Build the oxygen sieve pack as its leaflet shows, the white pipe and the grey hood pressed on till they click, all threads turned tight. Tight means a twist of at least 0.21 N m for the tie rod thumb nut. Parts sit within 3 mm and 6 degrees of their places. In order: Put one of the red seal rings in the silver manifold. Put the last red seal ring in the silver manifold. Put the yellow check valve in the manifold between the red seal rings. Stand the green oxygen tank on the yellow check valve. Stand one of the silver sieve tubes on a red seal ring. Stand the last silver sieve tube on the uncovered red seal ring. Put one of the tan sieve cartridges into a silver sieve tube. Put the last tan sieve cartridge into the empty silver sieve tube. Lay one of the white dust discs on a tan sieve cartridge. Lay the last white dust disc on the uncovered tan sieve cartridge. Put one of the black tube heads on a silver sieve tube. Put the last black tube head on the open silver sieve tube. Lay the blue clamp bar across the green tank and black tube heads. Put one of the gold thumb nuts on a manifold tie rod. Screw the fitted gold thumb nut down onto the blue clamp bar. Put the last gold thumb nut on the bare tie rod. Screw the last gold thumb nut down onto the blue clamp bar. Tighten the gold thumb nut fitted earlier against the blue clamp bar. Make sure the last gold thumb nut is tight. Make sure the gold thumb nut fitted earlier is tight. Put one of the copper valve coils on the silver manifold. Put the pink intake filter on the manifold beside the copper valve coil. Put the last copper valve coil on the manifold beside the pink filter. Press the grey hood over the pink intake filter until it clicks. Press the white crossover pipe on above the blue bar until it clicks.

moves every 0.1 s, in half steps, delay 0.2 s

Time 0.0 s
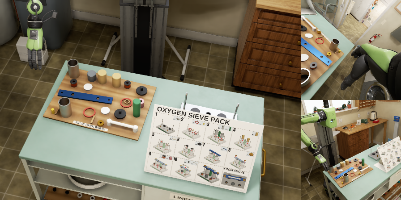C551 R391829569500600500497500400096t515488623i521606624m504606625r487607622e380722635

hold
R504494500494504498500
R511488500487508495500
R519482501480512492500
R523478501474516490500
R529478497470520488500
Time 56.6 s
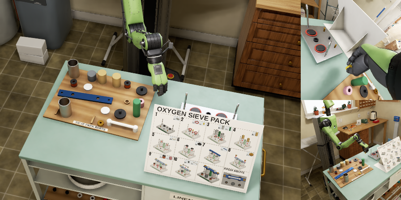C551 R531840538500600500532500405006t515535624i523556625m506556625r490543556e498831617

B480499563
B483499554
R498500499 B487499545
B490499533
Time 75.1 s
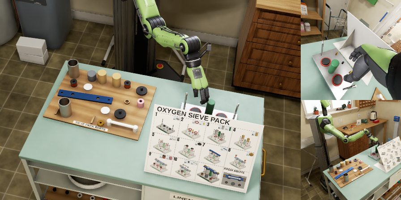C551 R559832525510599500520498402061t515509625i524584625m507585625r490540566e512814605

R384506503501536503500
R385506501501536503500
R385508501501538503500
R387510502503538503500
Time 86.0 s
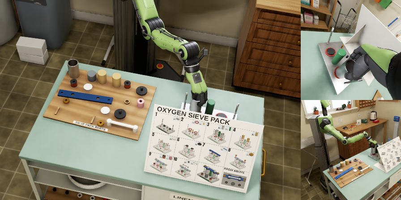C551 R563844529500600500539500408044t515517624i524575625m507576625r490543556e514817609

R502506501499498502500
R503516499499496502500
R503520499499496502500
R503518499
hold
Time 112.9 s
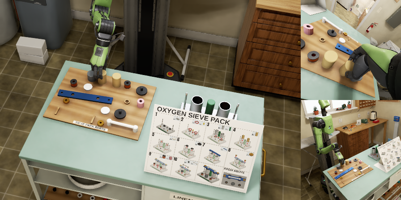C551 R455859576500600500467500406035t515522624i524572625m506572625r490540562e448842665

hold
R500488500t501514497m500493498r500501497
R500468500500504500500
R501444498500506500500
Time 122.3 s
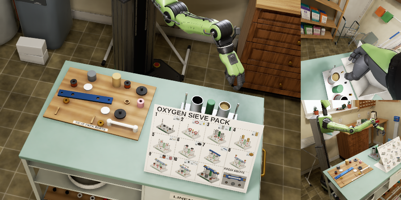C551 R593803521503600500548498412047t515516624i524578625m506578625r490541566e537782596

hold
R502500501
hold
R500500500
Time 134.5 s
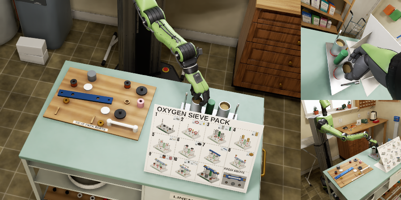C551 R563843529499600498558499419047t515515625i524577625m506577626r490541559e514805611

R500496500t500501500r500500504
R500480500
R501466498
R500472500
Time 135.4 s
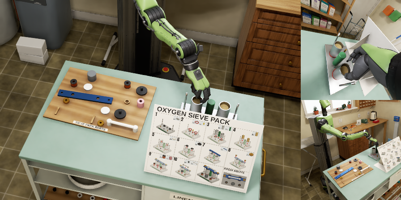C551 R563838529499600498559499419047t515516625i524577625m506578626r490540566e514804611

Rt500483501i495518501m498477481
Rt500477499i494523498m499471463
Rt501480497i494518496m501478462
Ri496509497m501491472
hold
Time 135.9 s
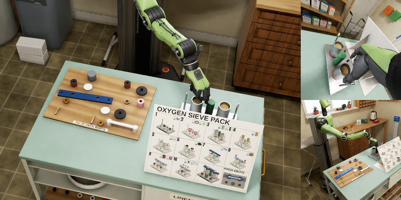C551 R563838529499600498559499419064t515496625i518600626m505548595r490540566e514804611

Rm500499494
Rm500500498
Rt500508502i500497501
R483500506502502501500t500515501i500488501
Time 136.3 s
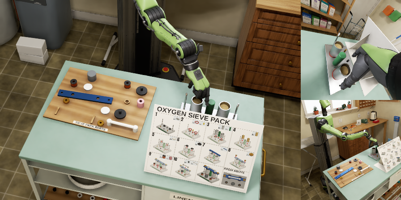C551 R563838529499600498559499419070t515488623i515603625m506543575r490540566e514804611

R461502512502506501500t500516497
R434508519500512500500t500512494i500491496
R414514526500516500500t500511487i500491488
R404520530500520500500t500509488i500490486
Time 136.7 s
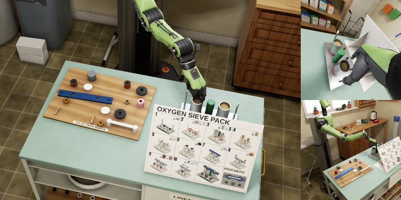C551 R556839531498600499555500416046t516506621i515589625m506544575r490540566e511810613

R397524532500524500500t499503500i500496498m500500499r500500499
R397528532502528501500t500500498i500500497r500500501
R397530532502530501500t500503495i500499499r500501500
R397530530502530501500t501507492i501495496m500500498r500501499
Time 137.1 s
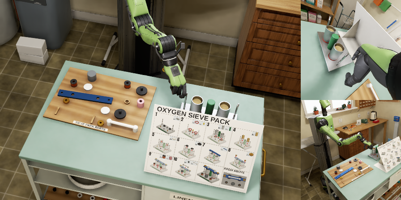C551 R535843537499600499540499408034t515514615i515581616m506544574r490540566e499824621

R395530531502532501500t501509495i501492498m500500497r500500497
R396530529500534500500t500498499i500500496m500500501r500499501
R397532532500536500500i500503496
R397532532502536501500
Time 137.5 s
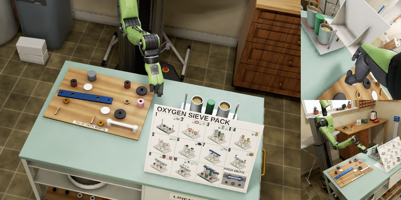C551 R513850544499600499518500402024t516521607i516575611m506544572r490540564e483833629

R397532530502536501500
R400530529500538500500
R402528530500538500500
R405528529500538500500
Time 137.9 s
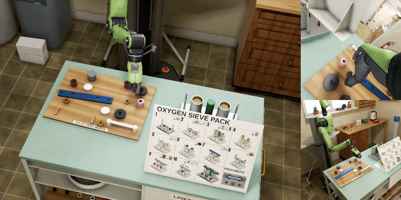C551 R492856550500600500491500400031t516516607i516579608m506544574r490540566e466837636

R407528527500538500500
R412524527500538500500
R414522526502538501500
R419520524502538501500
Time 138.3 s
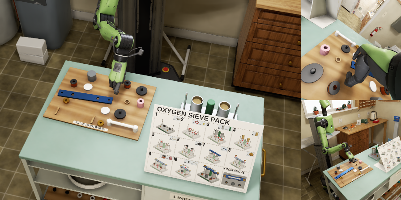C551 R473862556500600500464500407031t516515607i516579608m506544574r490540566e451836643

R424520523500538500500
R428516523500538500500
R434514521500538500500
R439510519500538500500
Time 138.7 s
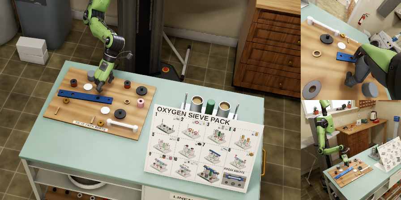C551 R457866561500600500439500421031t516515607i516579608m506544574r490540566e440833647

R444508516502538501500
R448506516502538501500
R454504514500536500500
R462502513499532502500
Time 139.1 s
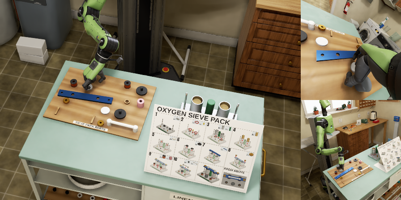C551 R445869564500600500420501441031t516515607i516579608m506544574r490540566e435830647

R472500510500526500500
R483498504500516500500
hold
hold
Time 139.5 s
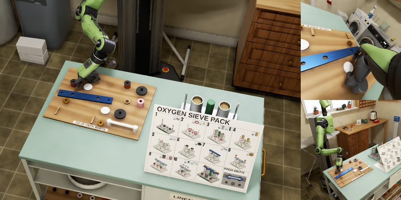C551 R439869566500600500410500457031t516515607i516579608m506544574r490540566e433829646

hold
R499512502500494500500
R500522500500490500500
R502526501500488500500
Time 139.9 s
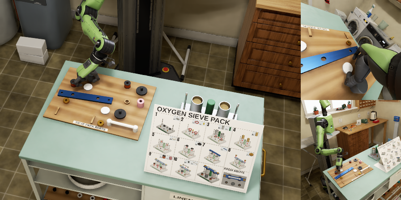C551 R439870566500600500410500456031t516515607i516579608m506544574r490540566e433829646

R502524501500488500500
R502516501500492500500
R500506500
hold
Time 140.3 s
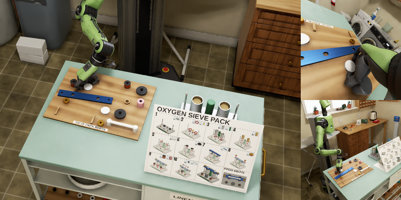C551 R439874566500600500414500449031t516515607i516579608m506544574r490540566e433830649

hold
R500500500500498500500t500504499i500495499
R500502500
Rt501504499
Rt501504500i501495500
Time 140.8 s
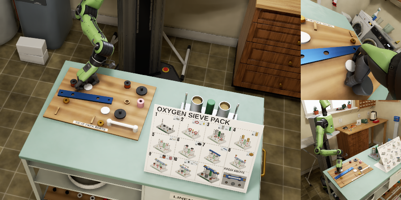C551 R439875566500600500414500448026t516518607i516575607m506544574r490540566e433830649

hold
Rt500500501i500500501
Rt500500499i500499499m500500499r500501499
Rt500502499i500497499m500500497r500500497
R500502500i500496499
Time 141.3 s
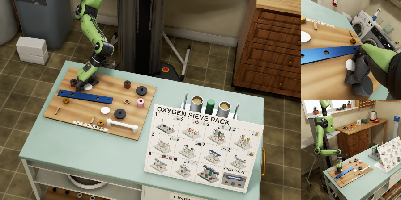C551 R439875566500600500414500448023t516520607i517573608m506544574r490540566e433830649

Rt500504499m501500497r500500497
R500498500i500496499m501500497r500500497
R500486500500508500500m500500497r500500497
R500468500500516500500m500500497r500500497
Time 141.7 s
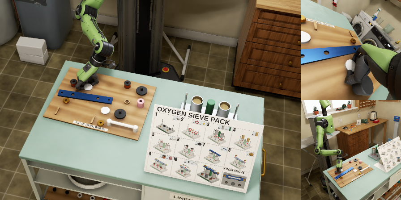C551 R439875566500600500414500448022t516521606i517572607m506544571r490540563e433830649

R500450500500524500500
R500440500500530500500m500500497r500501498
R500442500500528500500
R500452500500524500500
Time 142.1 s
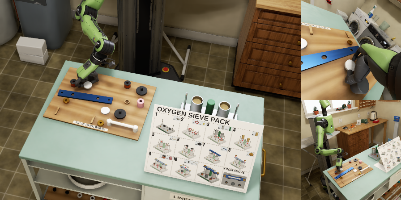C551 R439867566500600500408500460022t516521606i517572608m507544567r490540559e434828644

R500470500
R500488500502504501500
hold
hold
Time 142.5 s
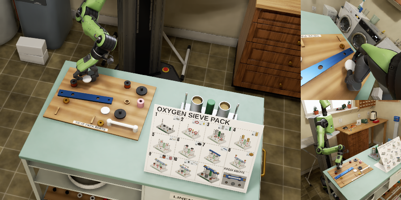C551 R439859566500600499404500473022t516521606i517572608m506544565r490541558e435827640

hold
B500500505
B500500514
B500500526
B500500537
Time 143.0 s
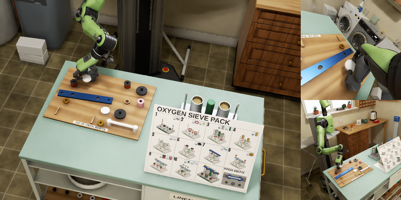C551 R440859565500600500404500472022t516521606i517572608m506544565r490541558e436827639

R503500499 B500500546
R503500499500500500500 B500500555
B500500563
B500500569
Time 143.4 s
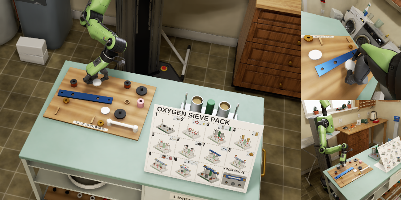C551 R456859558500600500408500461022t516521606i517572608m506544565r490541558e445827630

B500500574
B500500578
R502498501 B500500581
B500500583
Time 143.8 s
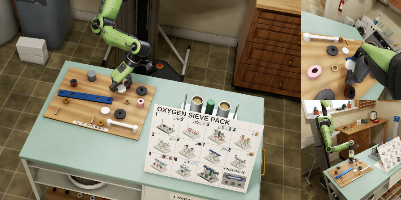C551 R488859550500600500418500443022t516521606i517572608m506544565r490541558e463827617

B500500583
B500500581
B500500577
B500500573
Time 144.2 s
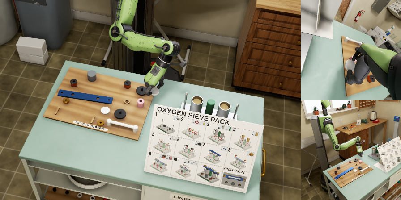C551 R526859550500600500434500425022t516521606i517572608m506544565r490541558e486827609

B500500567
B500500560
R500500500 B500500551
B500500542
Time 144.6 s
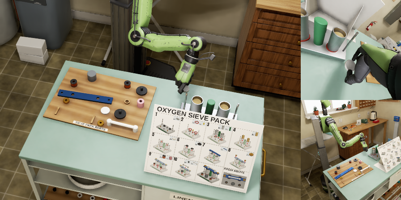C551 R558859556500600500451500413022t516521606i517572608m506544565r490541558e506827606

R498500499 B500500532
B500500522
B500500512
R497500501
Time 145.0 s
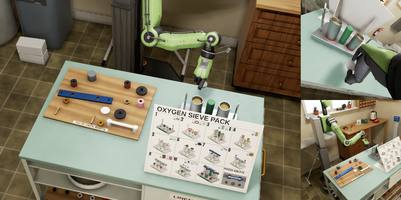C551 R575859563500600500461500408022t516521606i517572608m506544565r490541558e516827606

hold
R500500500
hold
hold
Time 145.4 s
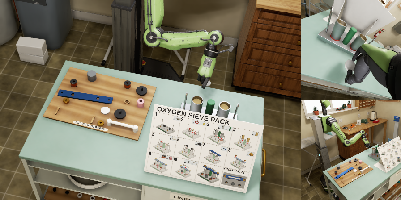C551 R577859564500600500462500407022t516521606i517572608m506544565r490541558e516827606

R501498496
R508492480500504500500
R516482459500508500500
R524466441500508500500
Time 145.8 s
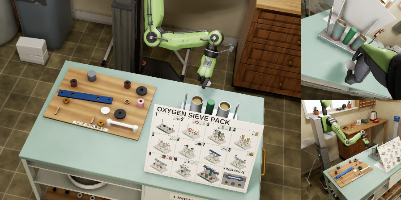C551 R577859563500600500462500408022t516521606i517572608m506544565r490541558e517826605

R528452431500506500500
R527444427
R525440426500496500500
R525438426498488499500
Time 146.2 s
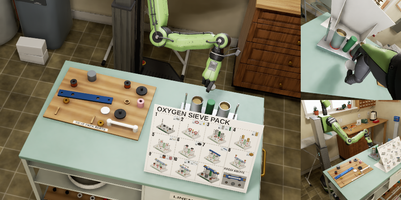C551 R582851550500600501457500410022t516521606i517572608m506544565r490541558e528820599

R525438426498484499500
R527442427498480499500
R527448427498476499500
R523462438498478499500
